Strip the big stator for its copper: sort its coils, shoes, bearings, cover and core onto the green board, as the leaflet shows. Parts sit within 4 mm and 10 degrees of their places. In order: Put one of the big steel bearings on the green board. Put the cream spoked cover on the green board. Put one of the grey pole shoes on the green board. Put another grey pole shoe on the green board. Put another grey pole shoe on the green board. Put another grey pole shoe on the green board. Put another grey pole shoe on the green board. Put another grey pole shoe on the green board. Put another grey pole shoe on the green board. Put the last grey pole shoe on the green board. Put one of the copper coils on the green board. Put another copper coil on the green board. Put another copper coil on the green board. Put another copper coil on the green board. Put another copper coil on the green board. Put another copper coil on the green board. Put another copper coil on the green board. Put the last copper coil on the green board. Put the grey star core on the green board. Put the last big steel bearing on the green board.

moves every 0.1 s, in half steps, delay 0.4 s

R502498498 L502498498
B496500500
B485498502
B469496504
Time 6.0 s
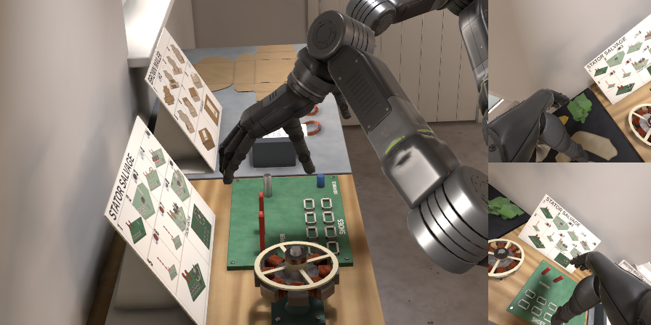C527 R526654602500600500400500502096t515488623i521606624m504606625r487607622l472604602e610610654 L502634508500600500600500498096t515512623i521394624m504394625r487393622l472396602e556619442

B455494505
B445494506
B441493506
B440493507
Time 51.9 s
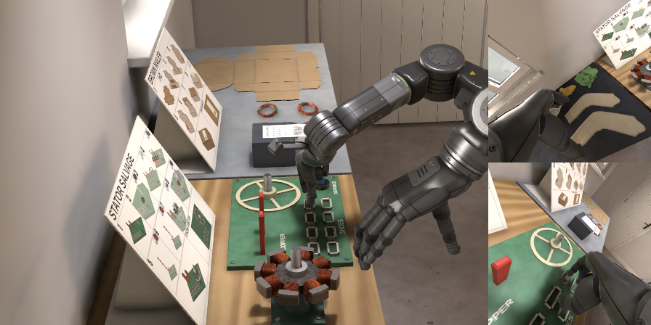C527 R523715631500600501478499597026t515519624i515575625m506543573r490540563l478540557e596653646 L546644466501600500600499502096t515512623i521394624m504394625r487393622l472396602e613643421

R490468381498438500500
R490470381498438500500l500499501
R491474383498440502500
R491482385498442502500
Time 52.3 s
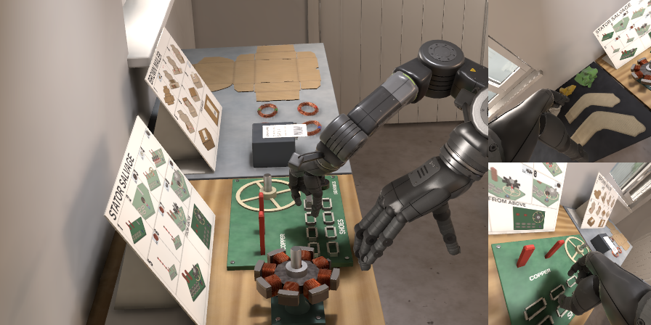C527 R521710608500600501441499581026t515519624i515575625m506544574r490540565l478540559e593649641 L546644466501600500600499502096t515512623i521394624m504394625r487393622l472396602e613643421

R493490391498446500500
R493496415498456500500
R497500444498470500500
R500500474
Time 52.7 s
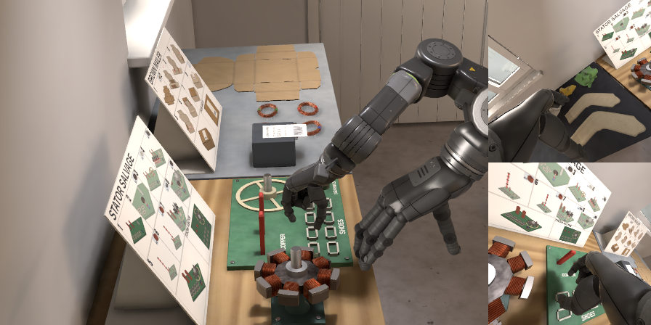C527 R518705585500600501414500551026t515519624i515575625m506544574r490540566l478539560e590646635 L546644466501600500600499502096t515512623i521394624m504394625r487393622l472396602e613643421

R501498492
R502496500500500502500
R502498502
hold
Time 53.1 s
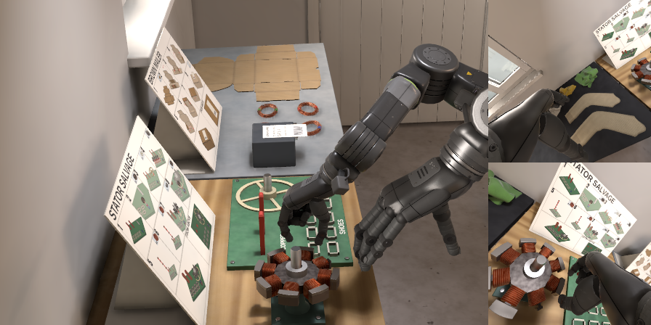C527 R517704570500600500404500527026t515519624i515575625m506544574r490540566l478539560e587646629 L546644466501600500600499502096t515512623i521394624m504394625r487393622l472396602e613643421

hold
hold
R502502502
R502508500
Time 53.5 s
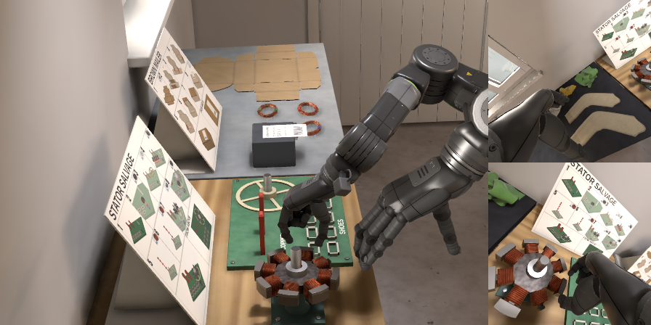C527 R517704569500600500403500526026t515519624i515575625m506544574r490540566l478539560e586646628 L546644466501600500600499502096t515512623i521394624m504394625r487393622l472396602e613643421

R504520500
R504526500t500502500i500497500
R504526502t500505500i500495500
R502518502
R502510502t500504500i500495500
Rt500499500i500499500
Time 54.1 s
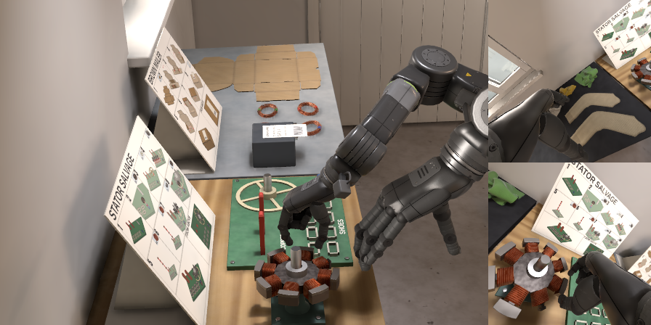C527 R517706569500600500403500526026t515519624i515575625m506544574r490540566l478539560e586647628 L546644466501600500600499502096t515512623i521394624m504394625r487393622l472396602e613643421

Rt500506499i500493499m500500499r500500499l501500499
Rt501513497i502487497m500500497r500500497l501500497
Rt501517496i502483495
R504498500500506500500m500500497r500500497l501500497e499492492
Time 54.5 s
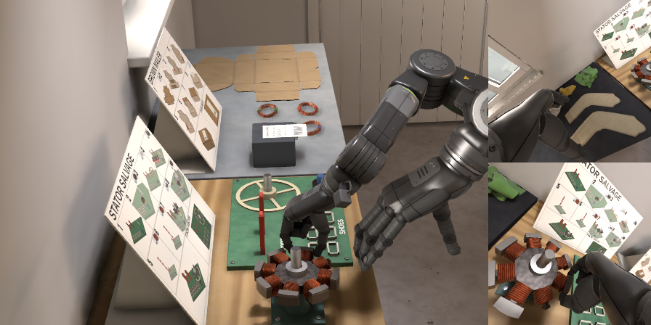C527 R517710569500600500403500526020t515522624i515571626m506544574r490540566l478539560e585649628 L546644466501600500600499502096t515512623i521394624m504394625r487393622l472396602e613643421

R508498499500514500500t501517496i502483496m500500497r500500497l501500497 Le502496500
R514496495500522500500i502484496m500500497
R521496494500530500500t502517496m500500497r500500497l500500498
R525498492500536500500i502482495m500500497r500500497l500500498
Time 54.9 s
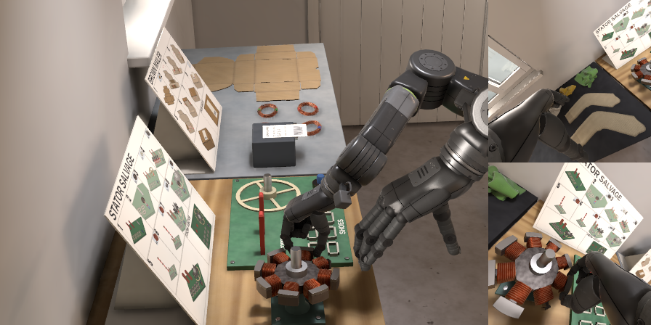C527 R517711569500600500403500526018t515524624i516569625m506544572r490540564l479539558e585649628 L546644466501600500600499502096t515512623i521394624m504394625r487393622l472396602e613643421

R525498490500538500500
R523498488500538500500m500500497r500501498l500501498
R521498488500538500500
R521498486500538500500
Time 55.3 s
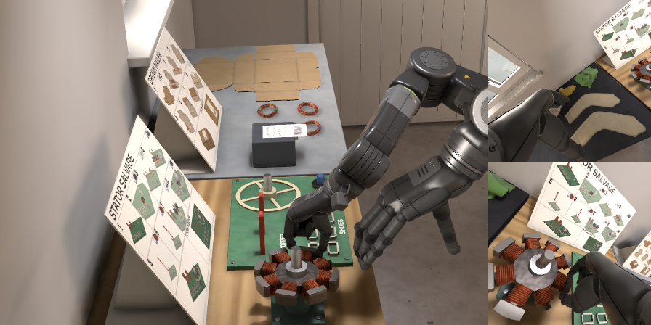C527 R519711569500600500408500538018t515525624i515570625m506544568r490540561l479539555e585647625 L546644466501600500600499502096t515512623i521394624m504394625r487393622l472396602e614642421

R519498485500538500500t501516496m500501498r500501499l500501499
R519498483500538498500
R520498482500538498500
R518498481500536500500r499501499l500501499
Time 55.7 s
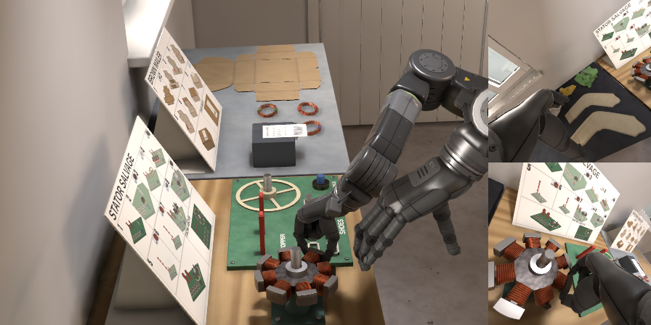C527 R523711566499600500420499560018t515524624i515570625m506544565r490540558l479540552e583646619 L546644466501600500600499502096t515512623i521394624m504394625r487393622l472396602e614642421

R513498485500532500500
R509494491500522500500
R504486496r500502499
R504476498
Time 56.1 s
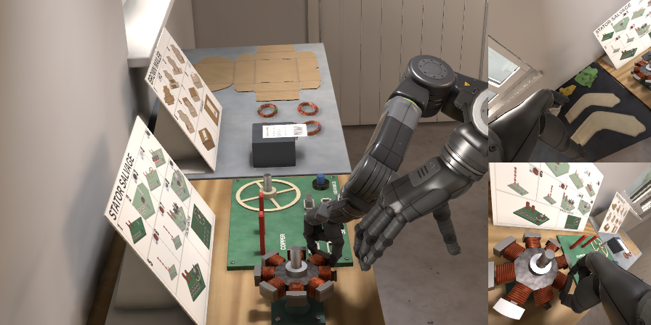C527 R526711563500600500438500578018t515524624i515570625m506545563r491541557l478541551e580646611 L546644466501600500600499502096t515512623i521394624m504394625r487393622l472396602e614642421

R502466500
R502464500
R502466502
R504472504
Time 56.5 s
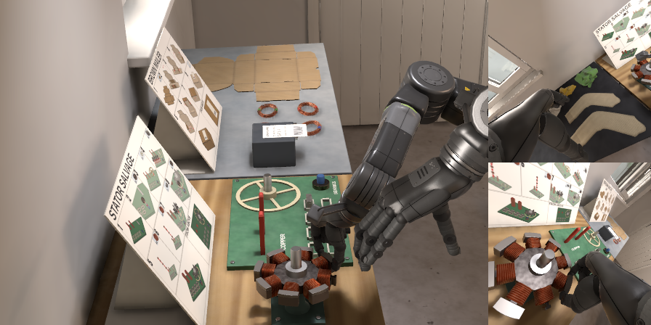C527 R528710561500600501451500587018t515524624i515570625m506545563r490542556l478542551e579647606 L546644466501600500600499502096t515512623i521394624m504394625r487393622l472396602e614642421

R501478508
R502484524500502500500e507484515
R504488546e516476529
R508494575500506500500e522476552
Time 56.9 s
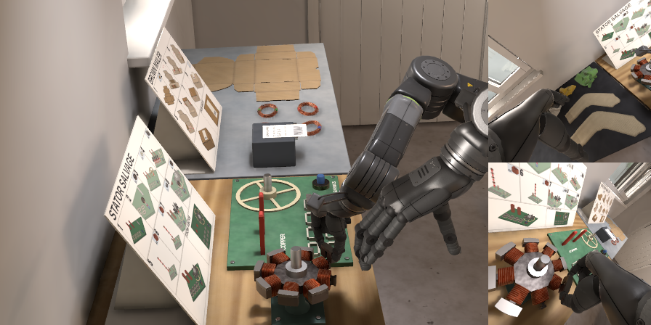C527 R528705560500600501451500587018t515524624i515570625m506545563r490543556l478542551e580644605 L546644466501600500600499502096t515512623i521394624m504394625r487393622l472396602e614642421

R510504595498512500500e521490566
R509514611500516500500
R509518613500520500500
R513524615500522500500
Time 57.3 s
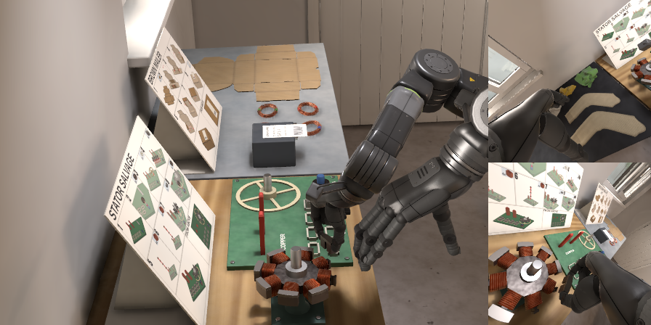C527 R528701564500600501452499588018t515524624i515570625m506545563r490543556l478542551e582640608 L546644466501600500600499502096t515512623i521394624m504394625r487393622l472396602e614642421

R513524611500522500500
R511524613500522500500
R511524611500522500500
R511524613500522500500
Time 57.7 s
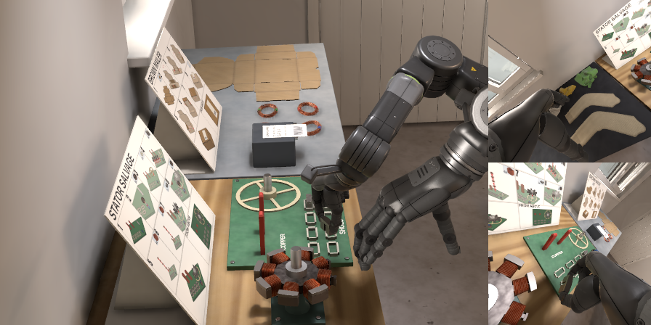C527 R529703581500600500458500591018t515524624i515570625m506545563r490543556l478542551e586640622 L546644466501600500600499502096t515512623i521394624m504394625r487393622l472396602e614642421

R511524611502522500500
R511524611502522500500
R511524611502522500500
R509526609500522500500
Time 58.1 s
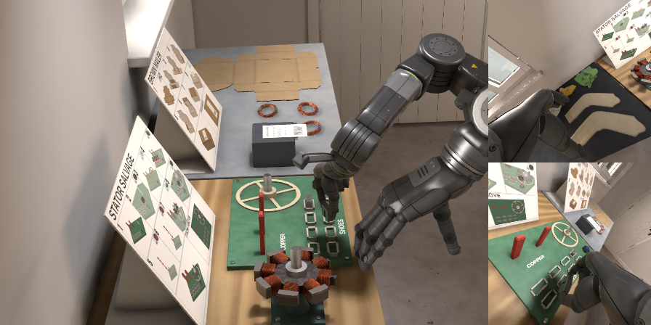C527 R532708605500600500474500597018t515524624i515570625m506545563r490543556l478542551e592644636 L546644466501600500600499502096t515512623i521394624m504394625r487393622l472396602e614642421

R508528601500520500500
R507528583500516500500
R505524557502512500500
R504514530502508500500
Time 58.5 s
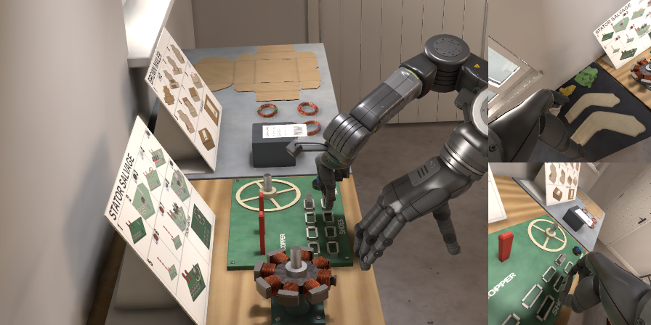C527 R533714626500600500488500599018t515524624i515570625m506545563r490543556l478542551e598648647 L546644466501600500600499502096t515512623i521394624m504394625r487393622l472396602e614642421

Rt500516496
hold
hold
hold
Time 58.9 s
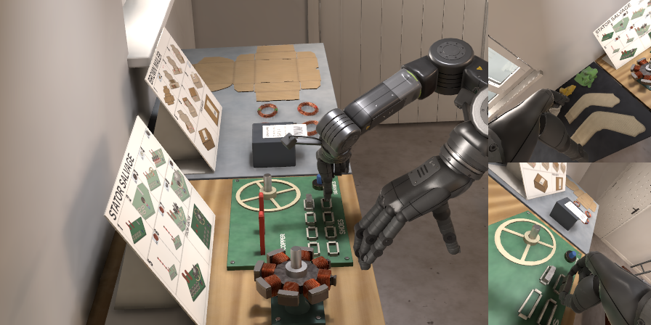C527 R534719643500600500500500600018t515524624i515570625m506545563r490543556l478542551e603652653 L546644466501600500600499502096t515512623i521394624m504394625r487393622l472396602e614642421

hold
hold
hold
hold
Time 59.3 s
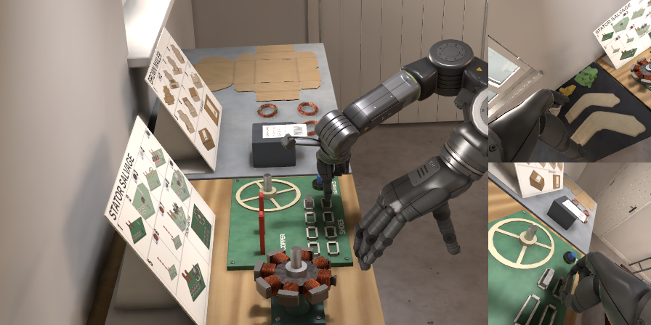C527 R534720644500600501501499600018t514524624i515570625m506545563r490543556l478542551e603653653 L546644466501600500600499502096t515512623i521394624m504394625r487393622l472396602e614642421

R502498500
R500502500
R500508500498502502500
R500514500
R502516500
R502516500
R502512498
R502508500
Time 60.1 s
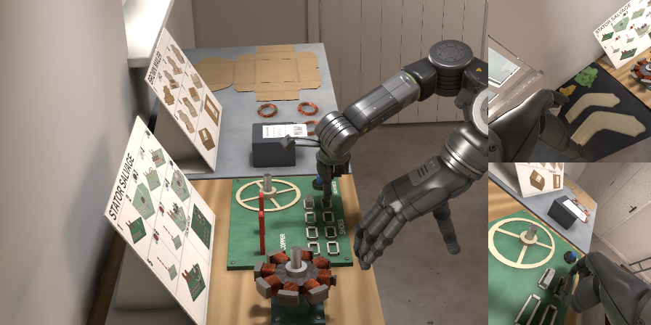C527 R534721644500600500502500600018t514524624i515570625m506545563r490543556l478542551e602653653 L546644466501600500600499502096t515512623i521394624m504394625r487393622l472396602e614642421

hold
R502500500
hold
hold
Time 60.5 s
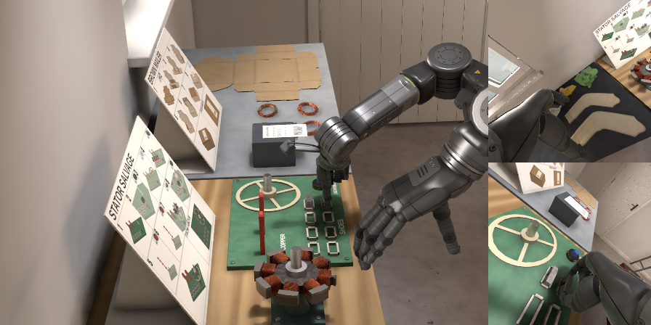C527 R534725644500600500502500600018t514524624i515570625m506545563r490543556l478542551e602655653 L546644466501600500600499502096t515512623i521394624m504394625r487393622l472396602e614642421

Rt500508498i501491498
R502498498t500499500i500499500
Ri500501500
Rt500499500i500502500
R502498500t500499500i500502500
Rt500498500i500503500
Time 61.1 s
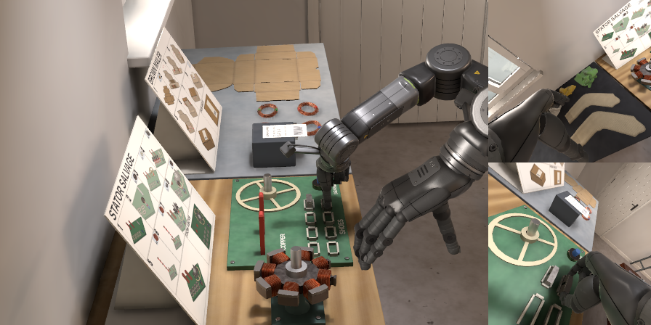C527 R534725644500600500502500600019t514524624i515570625m506545563r490543556l478542551e602655653 L546644466501600500600499502096t515512623i521394624m504394625r487393622l472396602e614642421

R502490500t500497500i500503500
R502480500t500498500
R502462500m500499503r500498502l500499502
R502456498t501499500m500499506r500499504l500499503
R497462484500492500500r500498507l501498506
R493474465500482500500m500500506l500500504
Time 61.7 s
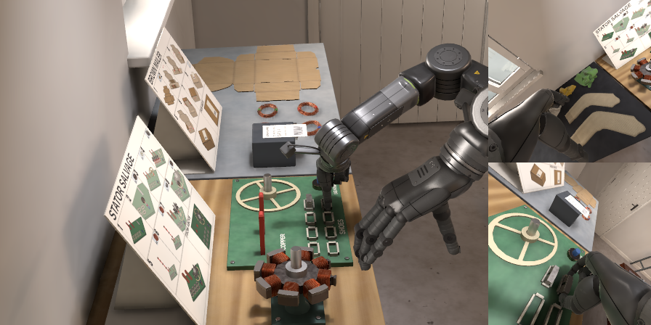C527 R534725644500600500502500600024t514521624i515574625m506545563r490543556l478542551e602655653 L546644466501600500600499502096t515512623i521394624m504394625r487393622l472396602e614642421

R487480435502466500500m500500506r500499503l500500502
R481476408502454500500r500500502l500500502e480480474
R477470390500444500500r500500502e477476466
R473468381500440500500m500500501r500500502e473476462
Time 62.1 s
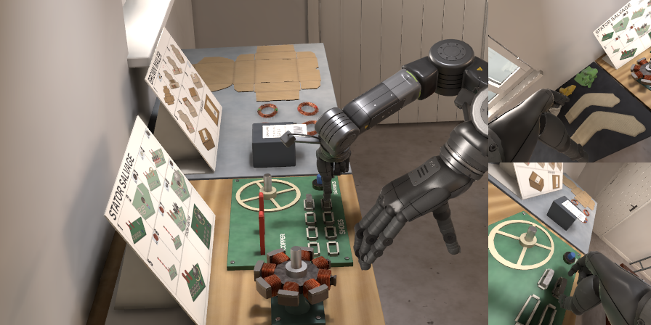C527 R534718643500600500501500600025t515519624i515575625m506544568r490542560l478540554e603653653 L546644466501600500600499502096t515512623i521394624m504394625r487393622l472396602e614642421

R476470380500438500500r500500502l500500501e475478462
R474468379500440500500l501500501e475478460
R475468382498440500500r500499501e477482462
R473468381498438500500e475484458
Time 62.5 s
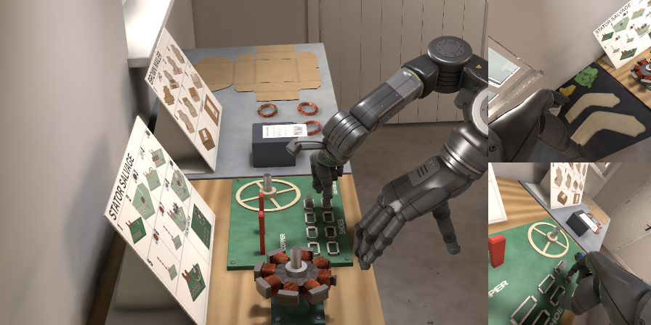C527 R530714628500600500474500596026t515519624i515575625m506544573r490541564l478540557e600649649 L546644466501600500600499502096t515512623i521394624m504394625r487393622l472396602e614642421

R475470384498438500500l500499501
R475474382500440502500
R475482386500442502500
R477490392498444502500
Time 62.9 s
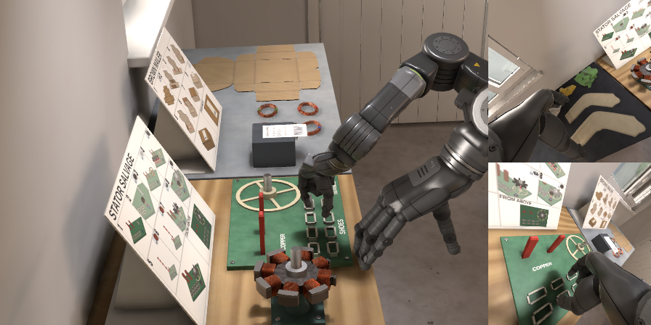C527 R526709608500600501442499581026t515519624i515575625m506543574r490541565l479540558e595645641 L546644466501600500600499502096t515512623i521394624m504394625r487393622l472396602e614642421

R481496416498456500500
R489500443498470500500
R496500474
R501498492
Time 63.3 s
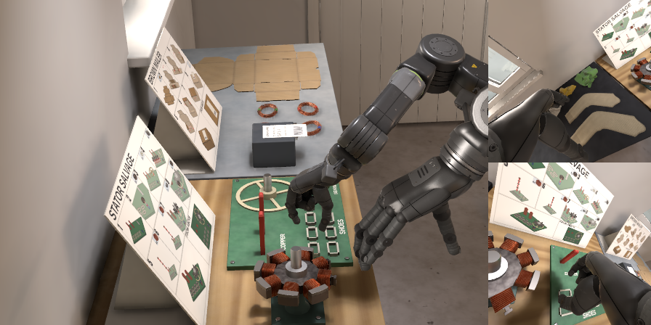C527 R520704582500600501412500547026t515519624i515575625m506543574r490540566l479539559e590643633 L546644466501600500600499502096t515512623i521394624m504394625r487393622l472396602e614642421

hold
hold
hold
hold
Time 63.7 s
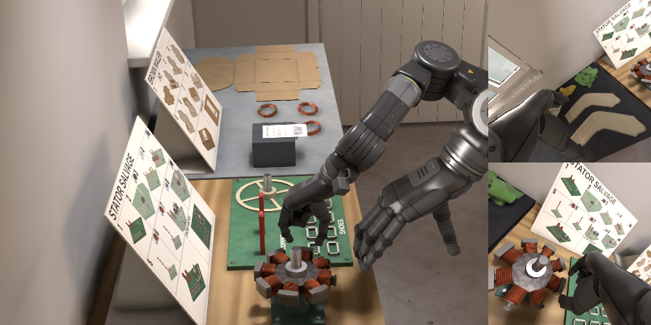C527 R517704569501600500404500526026t515519624i515575625m506543574r490540566l479539559e587644627 L546644466501600500600499502096t515512623i521394624m504394625r487393622l472396602e614642421

hold
R502498504
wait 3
R502504500500498500500
R502510500
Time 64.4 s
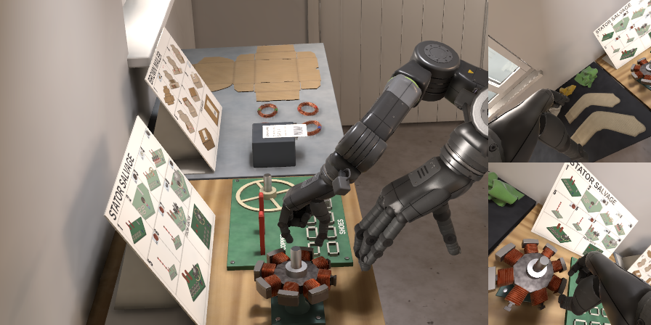C527 R517704569500600500404500527026t515519624i515575625m506543574r490540566l479539559e587644628 L546644466501600500600499502096t515512623i521394624m504394625r487393622l472396602e614642421

R502520502
R502526502t500502500i500497500
R502526502t500504500i500495500
R502520500t500504500
Rt500504500i500495500
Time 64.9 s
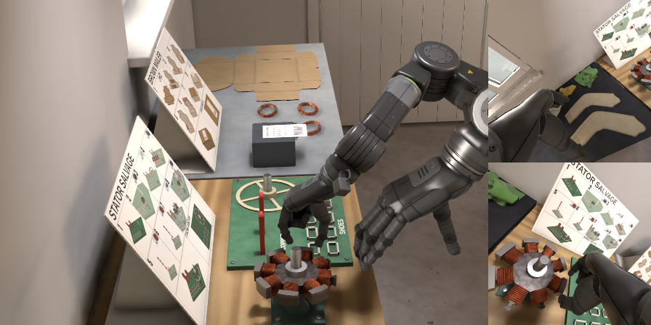C527 R517705569500600500403500526026t515519624i515575625m506543574r490540566l479539559e587645628 L546644466501600500600499502096t515512623i521394624m504394625r487393622l472396602e614642421

Rt500500501i500495500
Rt500502499i501496499
Rt501510498i502490498m500500498r500501498l500501498
Rt501517496i502485496m500500497r500500497l501500497
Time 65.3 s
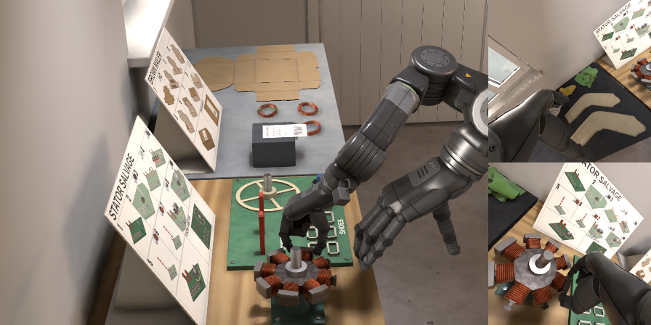C527 R517710569500600500403500526021t515522624i515572625m506543574r490540566l479539559e586647628 L546644466501600500600499502096t515512623i521394624m504394625r487393622l472396602e614642421

R504498500500504502500t502517496i502484496m500500497r500500497l501501497
R510498499500512502500t502518496i502484496m500500497r500500497l501501497
R516498497500524500500i502483496m500500497r500500497
R521498494500532500500m500500497r500500497l500500498
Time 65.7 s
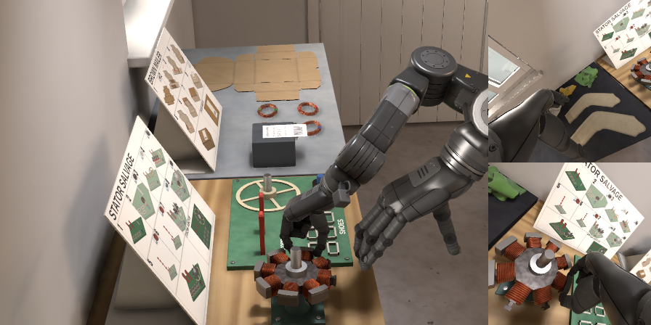C527 R517710569500600500403500526019t515522624i515569625m506544574r490540565l478539559e586647628 L546644466501600500600499502096t515512623i521394624m504394625r487393622l472396602e614642421

R523498492500536500500t501516496i502482495m500500497r500500497l500500498e491484465
R525498490500538500500e489490463
R523498488500538500500m500500497r500501497l500501498e487492459
R521498488500538498500
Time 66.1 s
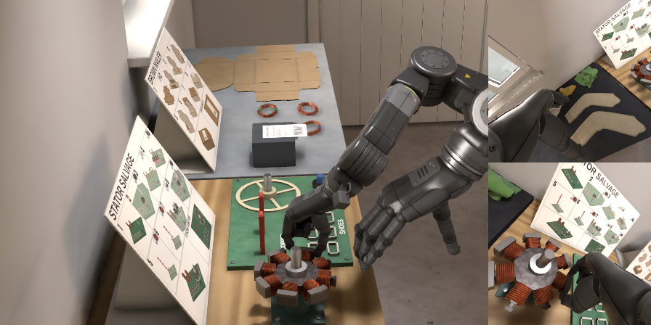C527 R518711569500600500405500533018t515524624i515570625m507544569r490540561l479540555e585647627 L546644466501600500600499502096t515512623i521394624m504394625r487393622l472396602e614642421

R521498486500538498500
R519498485500538500500m500501498r499501499l500501499
R519498483500538500500
R517498483500538500500
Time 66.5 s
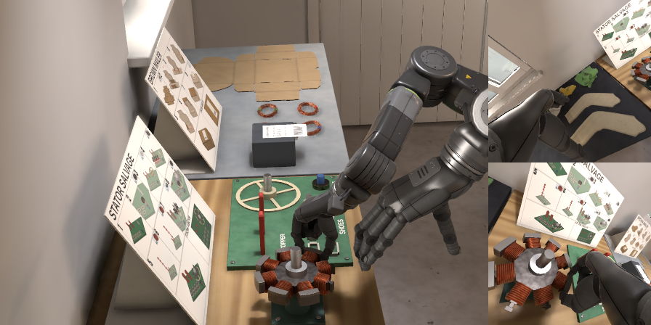C527 R522710567499600500416500555018t515524624i515570625m507544566r490540558l479540553e584645620 L546644466501600500600499502096t515512623i521394624m504394625r487393622l472396602e614642421

R515498483500536500500r500501499
R513498485500532500500
R511494489500522500500
R506488494500512500500
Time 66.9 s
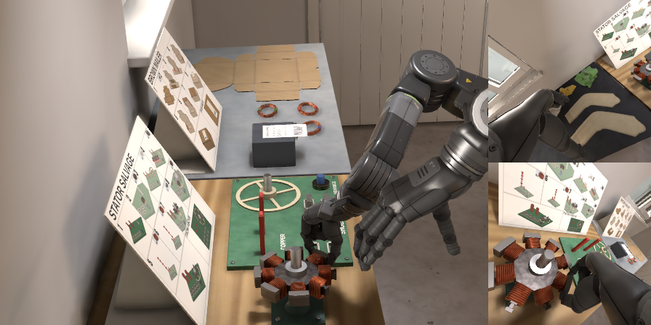C527 R525710565499600500431500572018t515524624i515570625m507544564r490541557l478542552e581644613 L546644466501600500600499502096t515512623i521394624m504394625r487393622l472396602e613642421

R504476498
R502466502
R502464502
R502466502
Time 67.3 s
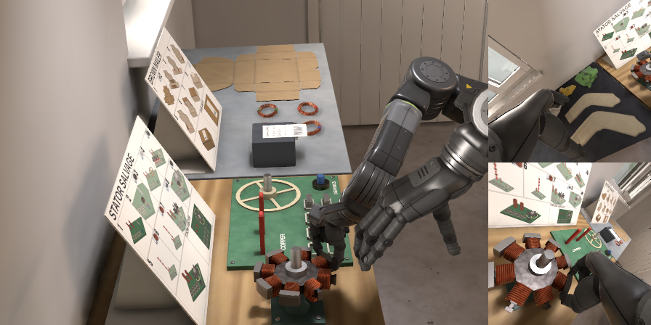C527 R528710561499600500450500587018t515524624i515570625m507545563r490542556l478542551e580645606 L546644466501600500600499502096t515512623i521394624m504394625r487393622l472396602e613642421

R502472504
R501478510
R500484528500502500500
R498488556500506500500
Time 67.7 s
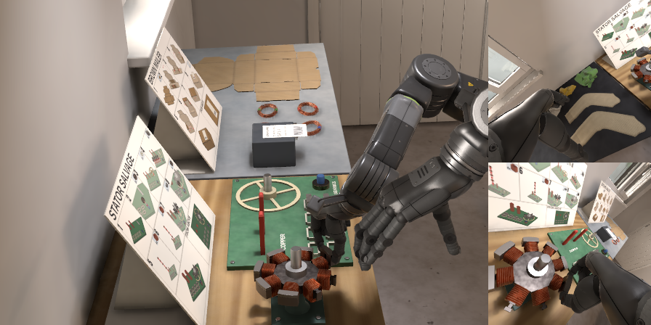C527 R528706561499600500451500587018t515524624i515570625m507545563r490542556l478542551e581643605 L546644466501600500600499502096t515512623i521394624m504394625r487393622l472396602e613642421

R497498586500512500500
R495512608500518500500
R497524618500524500500
R494530620500526500500
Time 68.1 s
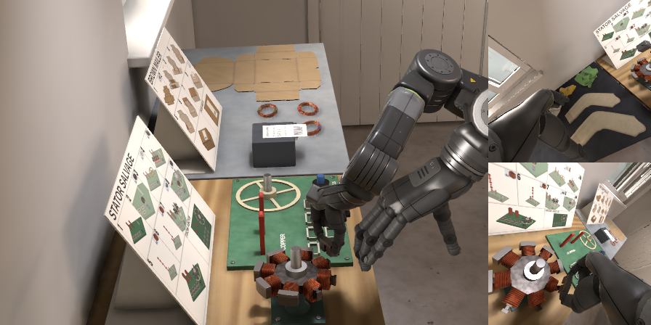C527 R528701562500600500452500587018t515524624i515570625m507545563r490542556l478542551e582641607 L546644466501600500600499502096t515512623i521394624m504394625r487393622l472396602e613642421

R494532620500528500500e517518562
R494534620500528500500e520516556
R496532620500530500500e520520554
R494532620500530500500
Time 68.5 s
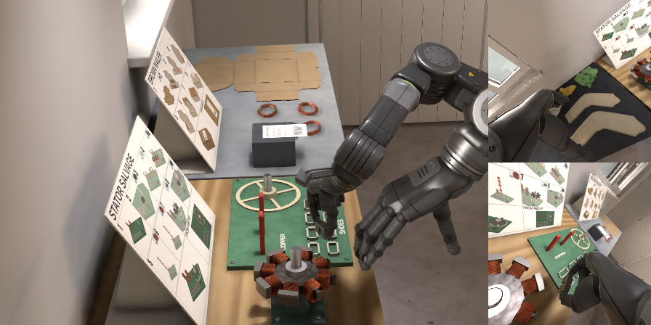C527 R527703581500600500461500592018t515524624i515570625m507545563r490542556l478542551e584642619 L546644466501600500600499502096t515512623i521394624m504394625r487393622l472396602e613642421

R495536618500530500500
R495538612500528500500
R499534592500522500500
R501528566502516500500
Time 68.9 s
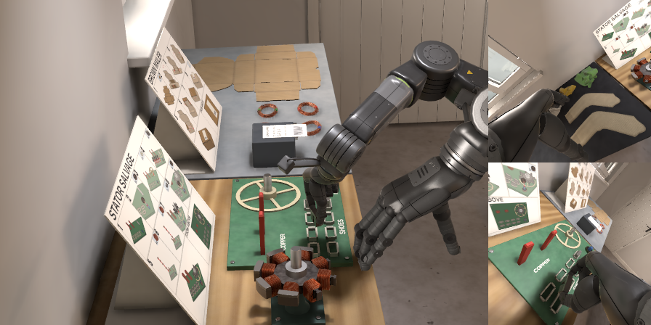C527 R525710603500600500479500598018t515524624i515570625m507545563r490542556l478542551e588645631 L546644466501600500600499502096t515512623i521394624m504394625r487393622l472396602e614642421

R501518536502510500500
R503506514
hold
hold
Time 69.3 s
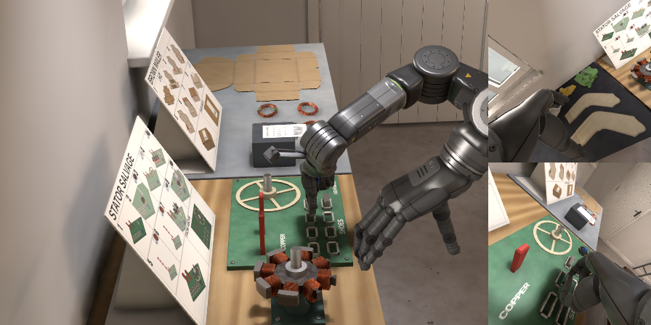C527 R524717624500600499497501600018t515524624i515570625m507545563r490542556l478542551e591651639 L546644466501600500600499502096t515512623i521394624m504394625r487393622l472396602e613642421

hold
hold
hold
R500498498
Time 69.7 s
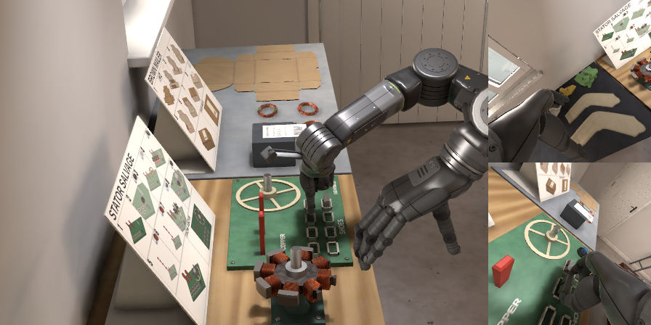C527 R524720629500600500502500600018t515524624i515570625m507545563r490542556l478542551e591653641 L546644466501600500600499502096t515512623i521394624m504394625r487393622l472396602e613642421

R500498496
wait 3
R504500500500500502500
R504502500
R504508500498500502500
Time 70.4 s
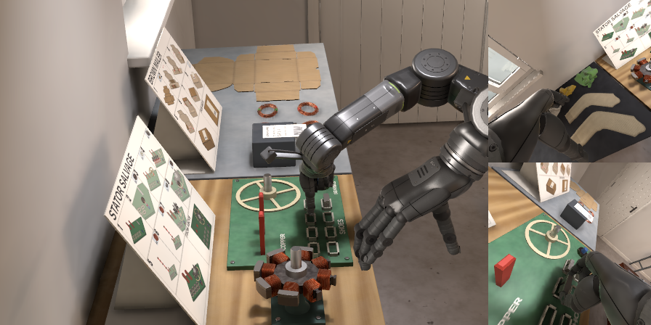C527 R524720629500600500502500600018t515524624i515570625m507545563r490542556l478542551e591653640 L546644466501600500600499502096t515512623i521394624m504394625r487393622l472396602e613642421

R504514500
R502518500
R502516500
R502512500
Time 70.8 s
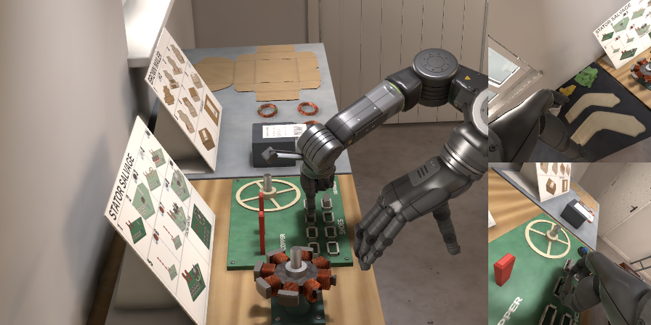C527 R524721629499600500502500600018t515524624i515570625m507545563r490542556l478542551e591653641 L546644466501600500600499502096t515512623i521394624m504394625r487393622l472396602e613642421

R502508500
hold
hold
R502498500
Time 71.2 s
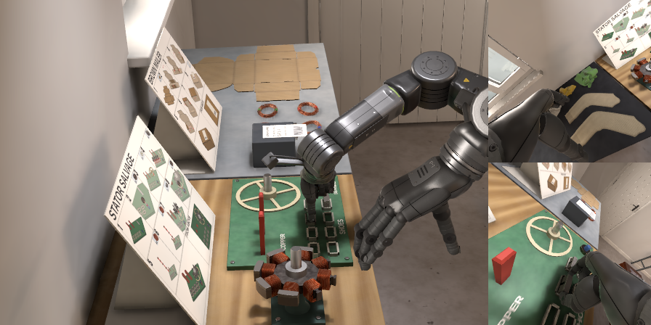C527 R524724629499600499502501600018t515524624i515570625m507545563r490542556l478542551e591655641 L546644466501600500600499502096t515512623i521394624m504394625r487393622l472396602e613642421

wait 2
R502500500t501508498i501491498
Rt500499500i500499500
Ri500501500
Rt500499500i500502500
Rt500499500i500503500
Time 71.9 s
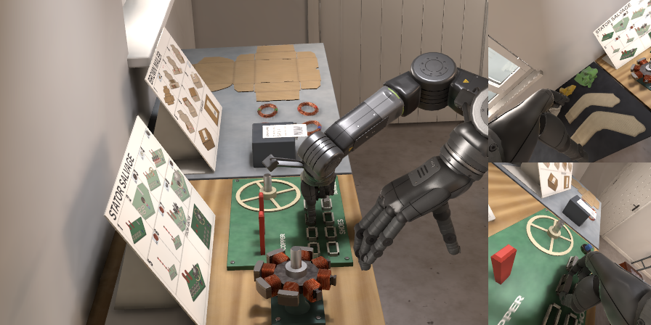C527 R524725629499600499502501600018t515524624i515570625m507545563r490542556l478542551e591655641 L546644466501600500600499502096t515512623i521394624m504394625r487393622l472396602e613642421

Rt500498500i500503500
R502490500t500497500i500504500
R502478500t500498500
R502462500i500501500m500499502r500499502l500499501
R502456498t500499500m500499506r500499504l500498503
